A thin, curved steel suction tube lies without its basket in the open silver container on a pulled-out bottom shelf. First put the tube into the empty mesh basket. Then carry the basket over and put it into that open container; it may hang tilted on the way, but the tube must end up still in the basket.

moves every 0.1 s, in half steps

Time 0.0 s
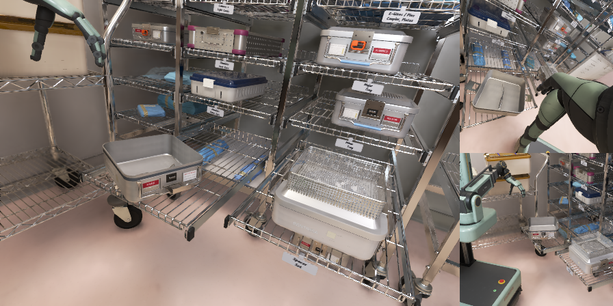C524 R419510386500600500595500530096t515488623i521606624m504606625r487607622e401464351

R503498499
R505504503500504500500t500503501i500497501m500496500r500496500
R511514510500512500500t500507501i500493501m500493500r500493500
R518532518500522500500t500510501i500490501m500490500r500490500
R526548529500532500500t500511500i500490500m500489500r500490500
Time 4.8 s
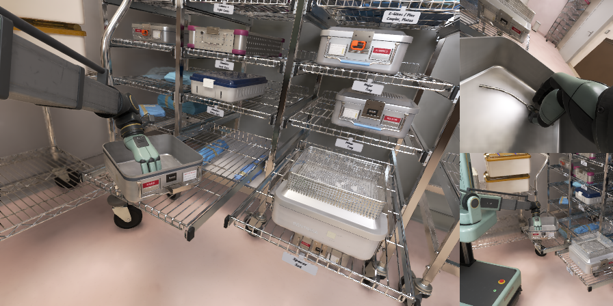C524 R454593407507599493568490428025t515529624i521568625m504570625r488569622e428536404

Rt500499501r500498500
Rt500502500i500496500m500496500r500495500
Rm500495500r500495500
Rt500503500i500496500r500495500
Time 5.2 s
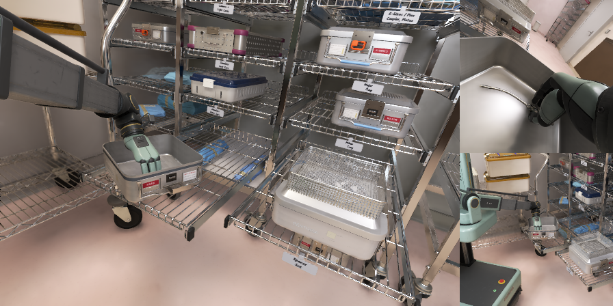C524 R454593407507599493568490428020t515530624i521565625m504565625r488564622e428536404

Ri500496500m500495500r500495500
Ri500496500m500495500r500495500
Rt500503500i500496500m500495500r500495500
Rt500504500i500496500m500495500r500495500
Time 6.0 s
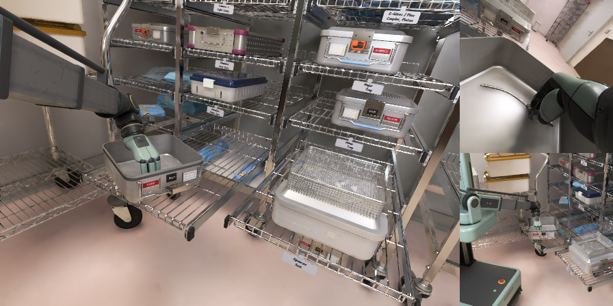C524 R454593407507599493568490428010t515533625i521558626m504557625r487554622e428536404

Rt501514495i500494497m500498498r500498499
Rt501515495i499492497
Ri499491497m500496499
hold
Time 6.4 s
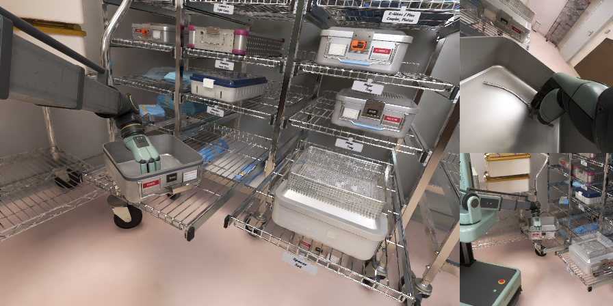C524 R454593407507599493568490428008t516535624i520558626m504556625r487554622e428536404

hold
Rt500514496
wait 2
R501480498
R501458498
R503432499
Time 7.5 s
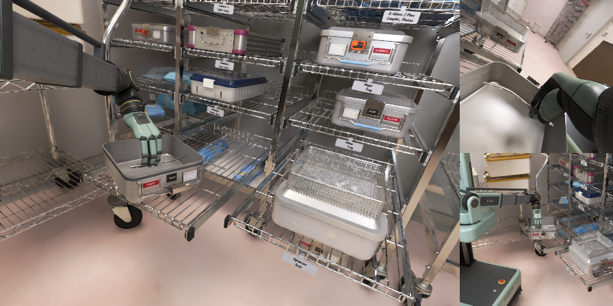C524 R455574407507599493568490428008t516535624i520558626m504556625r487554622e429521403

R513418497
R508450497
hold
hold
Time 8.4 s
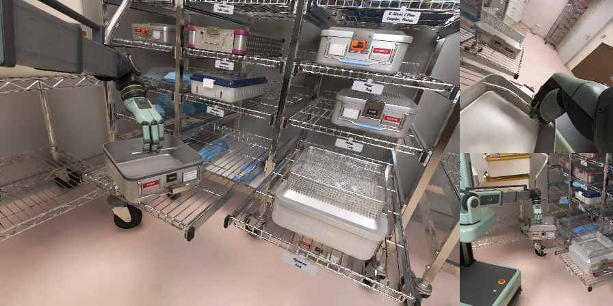C524 R457565406508599493569490428008t515535624i520558626m504556625r487554622e430512403

R555474490500484500500
R582462484500474500500
R604452481500466500500
R619444478500462500500
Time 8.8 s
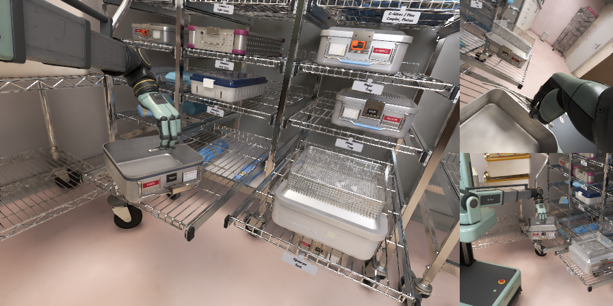C524 R470560404508599494578490439008t515535624i520558626m504556625r487554622e438508398

R627444475500460500500
R631448472501458498500
R633452473501458498500
R635458472501458498500
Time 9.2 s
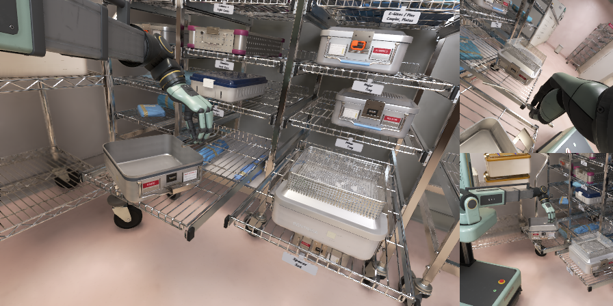C524 R490552400509600496590490458008t515535624i520558626m504556625r487554622e452501387

R639466474501456498500
R640472472501454498500
R642480472501452498500
R642488472501452498500
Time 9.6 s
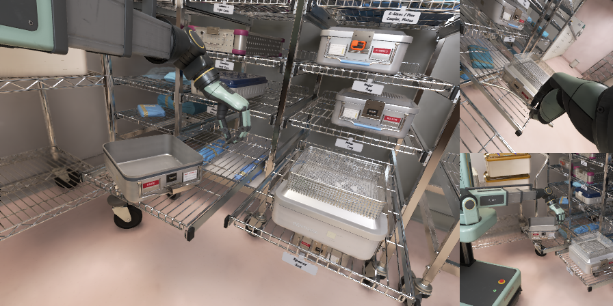C524 R513548396509600498598491482008t515535624i520558626m504556625r487554622e469497377

R642494472501454498500
R642498472501454498500
R642500472501454498500
R642500472501454498500
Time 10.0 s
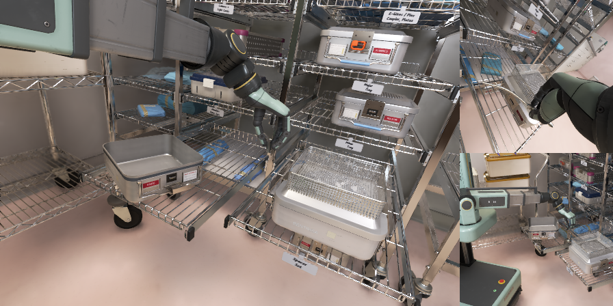C524 R535547392509600500599491508008t515535624i520558626m504556625r487554622e488496366

R644500472501454498500
R644500472501454498500
R644502472501452498500
R644504472503452499500t498513495
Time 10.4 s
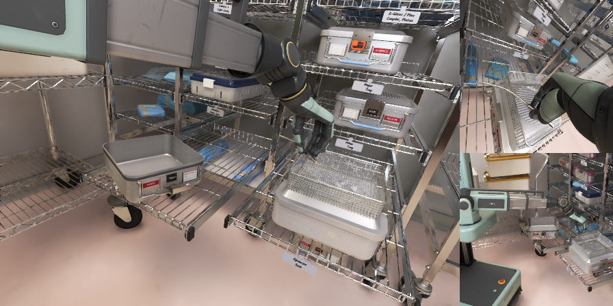C524 R558548388509600503594491534008t515535624i520558626m504556625r487554622e509497357

R640510472503456499500
R635516472501460498500
R617518477501466498500
R593518480501474498500
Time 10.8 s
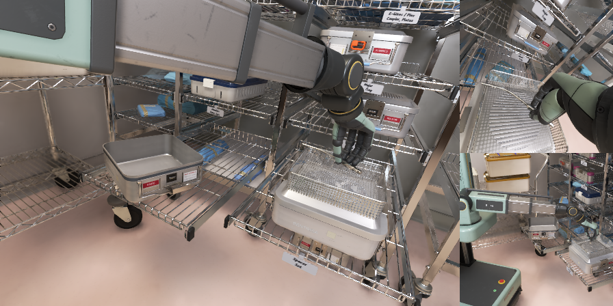C524 R579551384508600505584490553008t515534624i520558625m504556625r487554622e532499349

R563514487501484498500
R535508493
hold
hold
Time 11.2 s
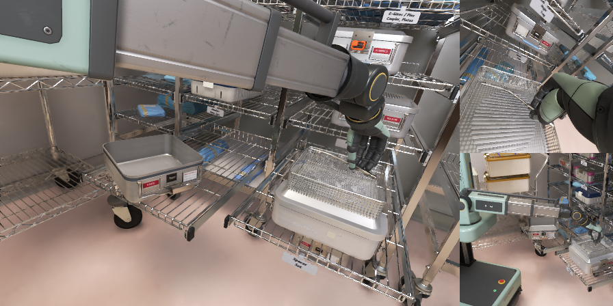C524 R585552383508599506581490557008t515534624i520558625m504556625r487554622e540501347

hold
hold
R498518499
R498540499
R500560500
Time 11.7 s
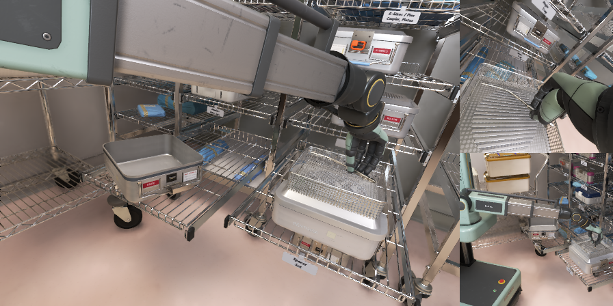C524 R585555383508599506581490557008t515534624i520558625m504556625r487554622e540503347

R500566500
R501560498
R501548498t500510497i500493498m500497499
R501530498t500504499i500498499m500499499r500499500
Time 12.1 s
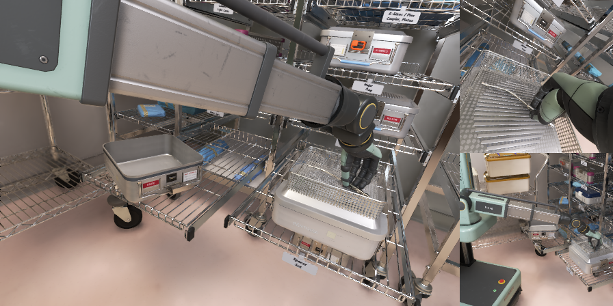C524 R585565383508599506581490557008t515534624i521558626m504556625r487554622e541512347

Rt500499500i500501500m500501500r500501500
hold
R500500500t500499500i500501500m500501500r500502500
Ri500501500m500501500
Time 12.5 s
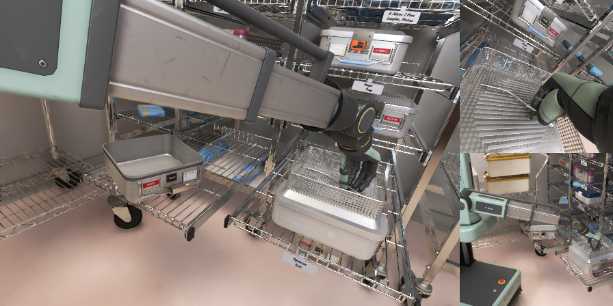C524 R585566383508599506581490557011t515532624i521559626m504558625r487556622e541513347

Rt500497500i500503500m500503500r500503500
Rt500494500i500507500m500508500r500508500
Rt500491500i500509500m500511500r500514500
Rt500494500
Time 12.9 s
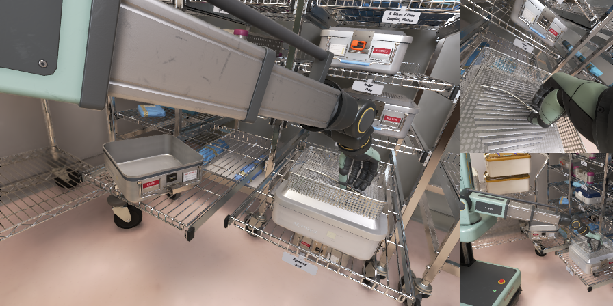C524 R585566383508599506581490557027t515525624i521567626m504567625r487566622e541513347

Rt500498500
hold
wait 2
R499478497
R496456495500496500500
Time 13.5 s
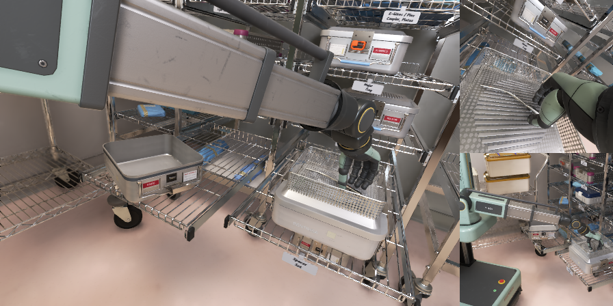C524 R585566383508599506581490557030t515525624i521569626m504569625r487570622e541513347

R487434486504484497500
R477422475506472496500
R464424464507460495500
R457432456510454494500
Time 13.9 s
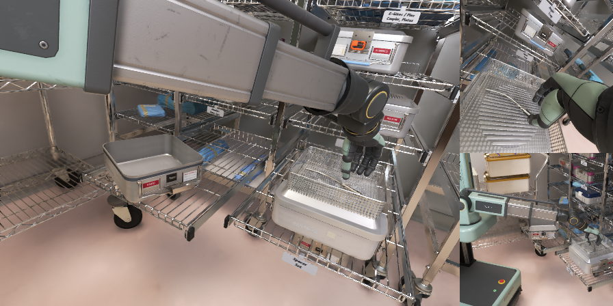C524 R582555380509599509573487567030t515525624i521569626m504569625r487570622e539504341

R451452450511452492500
R449472447511452492500
R447490446510452494500
R450504448508456493500
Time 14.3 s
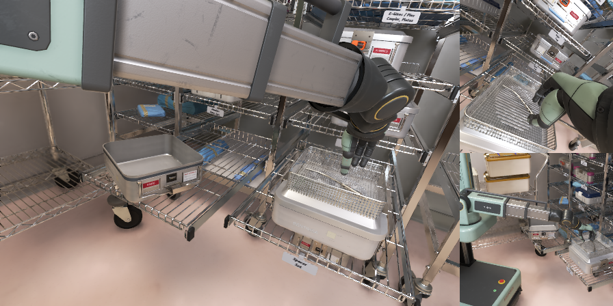C524 R573549372510598517553480583030t515525624i521569626m504569625r487570622e536501327

R454514454507464495500
R461522462506472496500
R475518474
R487510486
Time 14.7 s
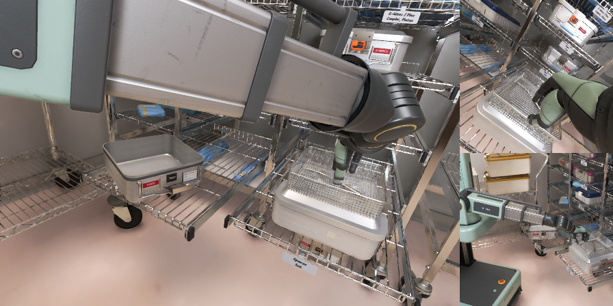C524 R567552366509597522537476590030t515525624i521569626m504569625r487570622e533504318

hold
hold
R501500498
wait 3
R501500498
R501502498
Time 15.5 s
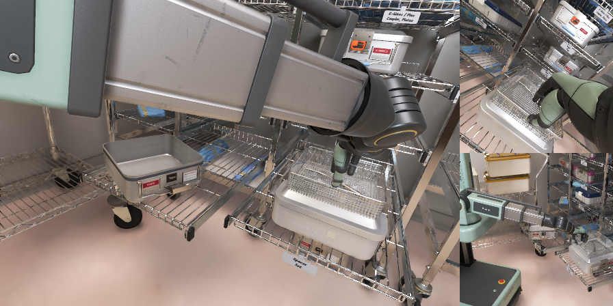C524 R566552365508597523536476590030t515525624i521569626m504569625r487570622e533505317

hold
R500500500
hold
hold
R501514498
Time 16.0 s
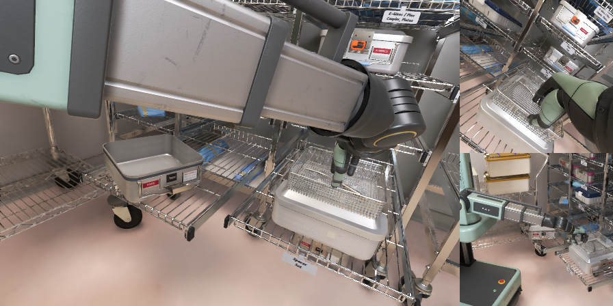C524 R566553365508597523536476590030t515525624i521569626m504569625r487570622e533505317

R501530498
R504548497
R503554499
R503554499
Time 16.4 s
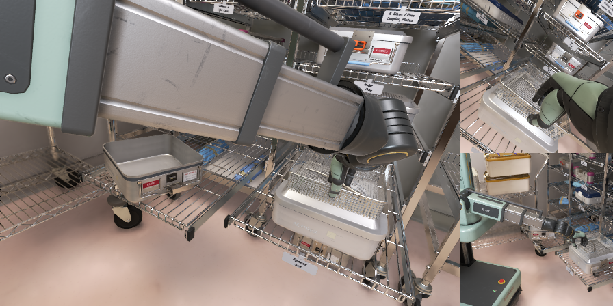C524 R566560365508597523536476590030t515525624i521569626m504569625r487570622e534510317

R503548499
R503532499
hold
hold
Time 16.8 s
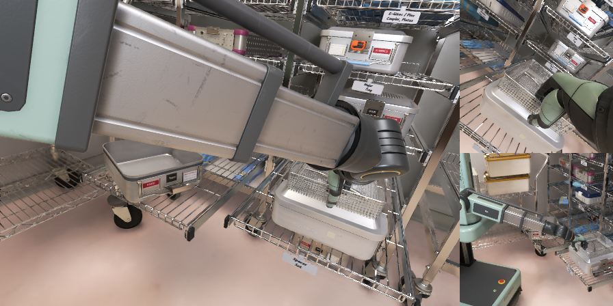C524 R567565365508597523536476590030t515525624i521569626m504569625r487570622e534516317

Rt500503500i500497500m500498500r500497499
Rt500506500i500494500m500495500r500493499
Rm500495500
Rt500505500i500494500m500494500r500495500
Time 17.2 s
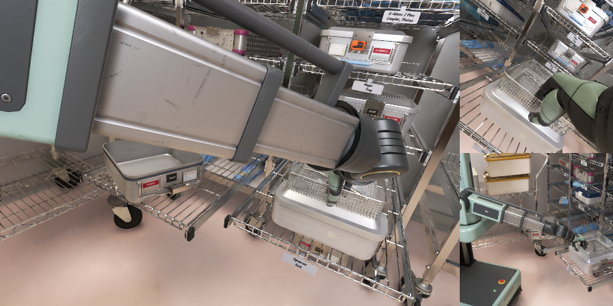C524 R567565365508597523536476590019t515530624i521564626m504565625r487564621e534516317

Rt500504500i500494500m500494500r500496500
Rt500504500i500494500m500494500r500496500
Rt500504500i500493500m500494500r500495500
Rt500504500i500493500m500494500r500495500
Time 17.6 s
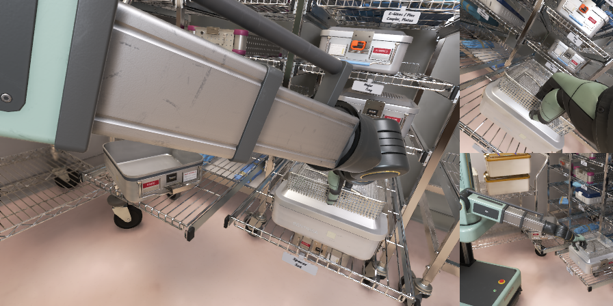C524 R567565365508597523536476590007t515535624i521556626m504557626r487559621e534516317

Rt500504500i500493500m500494500r500495500
Rt500505500i500497499m500494500r501495500
Rt500505500r501495500
Rt500506498i500493498m501498499r500494500
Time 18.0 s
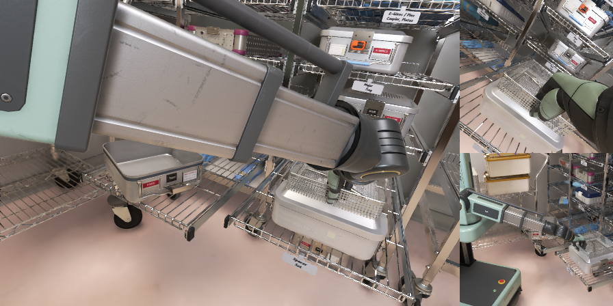C524 R567565365508597523536476590000t515538625i521554626m504552626r488552622e534516317

Rt502520491i499484494m501495496r500494500
Rt504532482i498476489m501490493
Rt505536480i497475488m501490494r501494497
Rt505536480i497476488r501494497
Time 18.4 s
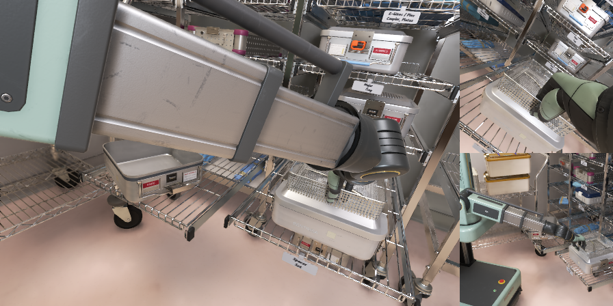C524 R567565365508597522536476590000t516539624i521551626m504550624r487549622e534516317

hold
hold
R501486498
R501470498
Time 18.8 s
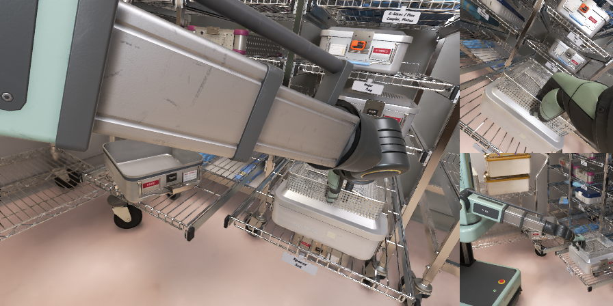C524 R567565365508597522536476590000t516539624i522551626m506550624r487549622e534516317

R501452498501500498500
R500440500
R500426500
R500416500
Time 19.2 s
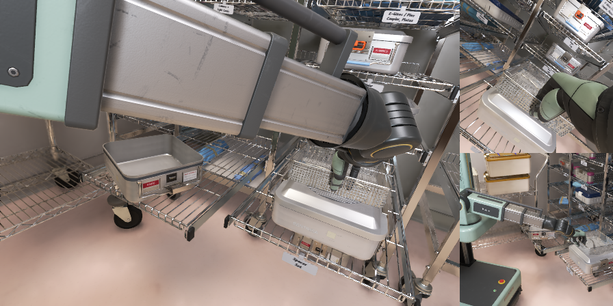C524 R567556365508597521536477590000t516539624i521551626m506550624r487549622e534509317

R498416499r502493497
R498430499
R500454500
hold
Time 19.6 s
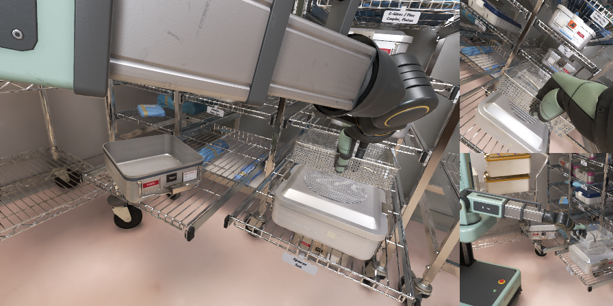C524 R567546365508597521536477591000t516539624i522551626m506550624r488549622e534499317

hold
R501494498
hold
hold
R487496503505494498500
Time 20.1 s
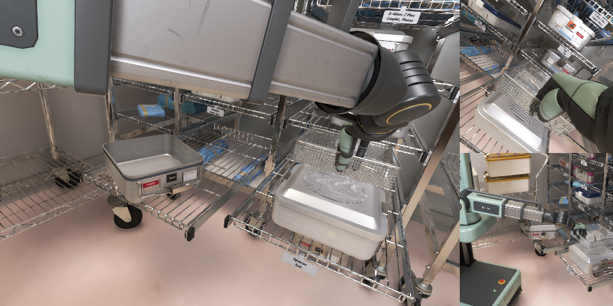C524 R567545365508597521536477591000t516539624i522551626m506550624r488548622e534499317

R472496506505490498500m498492496r501493496
R453498509505482498500
R437498513504478497500
R419500517504472497500m501495497r501493496
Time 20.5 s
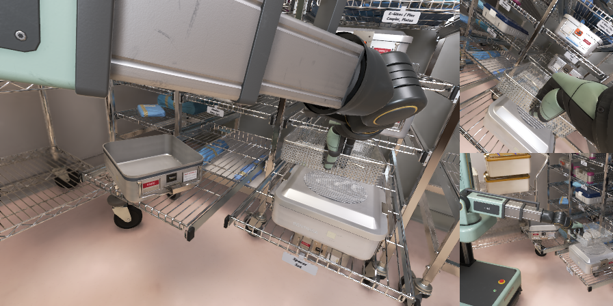C524 R559546367507597523527476593000t516539624i521551626m503549624r488548622e531499317

R402500524504466497500
R385500531503460499500
R375500535503456499500
R367502540504454500500m501494497r502492496
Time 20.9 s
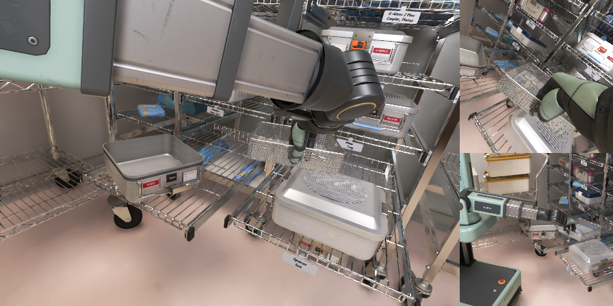C524 R541546372502597523506477597000t516539624i521551626m504550625r487548622e522499320

R366502544504452500500
R366502546504452500500
R367500549504452502500t504536480r503491495
R368500552504452502500
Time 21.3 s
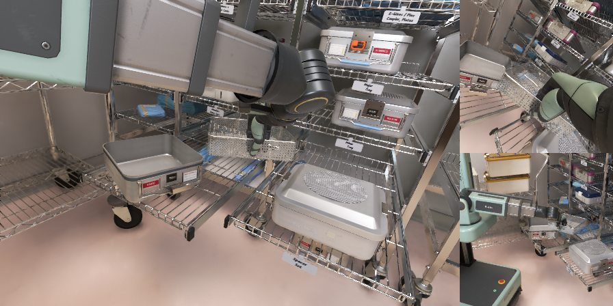C524 R519547379496597523481476595000t516538624i521551626m505550625r487547622e511500326

R369500554504454502500
R368500556504454500500
R370500557504454500500
R371502560504454502500
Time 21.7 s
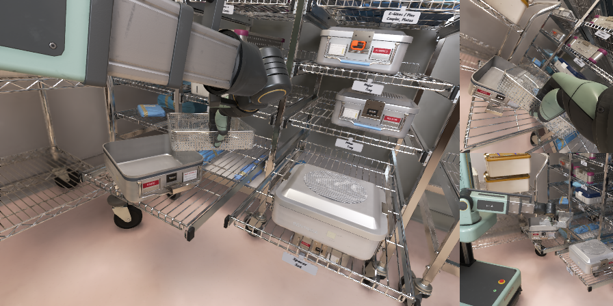C524 R497548388491597521457477587000t516538624i521551626m505549625r487547622e501501336

R374506562504456502500
R382516559504460502500
R394526554504464502500
R412532545504470502500
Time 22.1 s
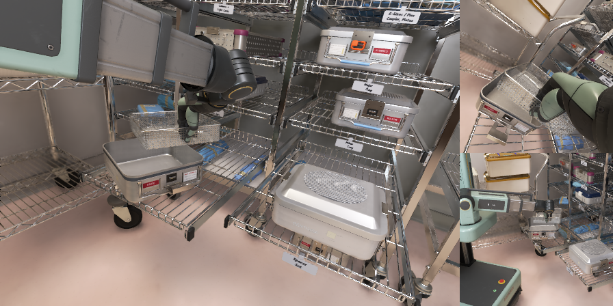C524 R478552397487597519438477575000t516538624i521551626m505549625r487547622e491503349

R427532537503474504500
R445526528503480504500
R460520520503486504500
R476512512
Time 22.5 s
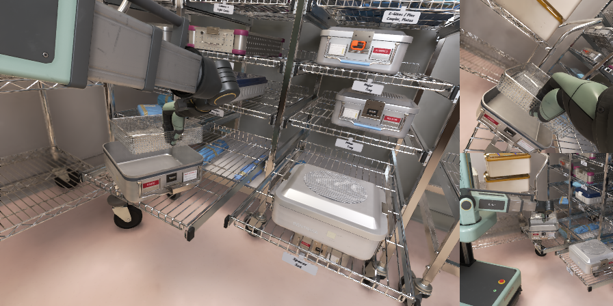C524 R470556402484597517431477569000t516538624i521551626m505549625r487547622e486507357

Rt503537480m500495498r503490494
hold
hold
R501494498503500504500r501492495
hold
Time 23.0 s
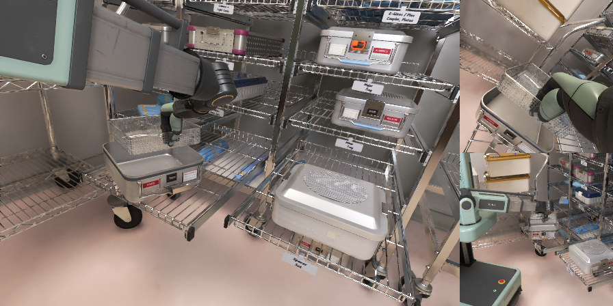C524 R468557403484597517430477568000t516538624i521551626m504549625r488547621e485508358

hold
R503508499503498504500r503490495
R503524499
R502544501503496504500
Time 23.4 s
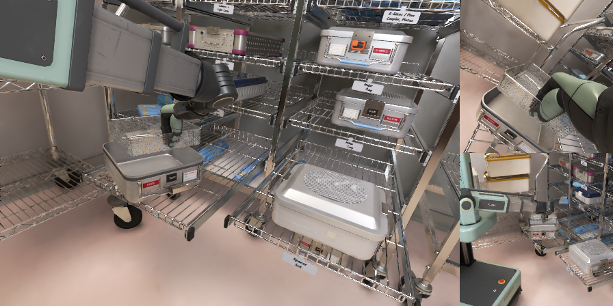C524 R468559403483597516430476567000t516538624i521551626m504549625r488547621e486510358

R500556500502494501500m500496497r501492495
R498554504497496496500
R495546504490498493500
R495534506484500487500
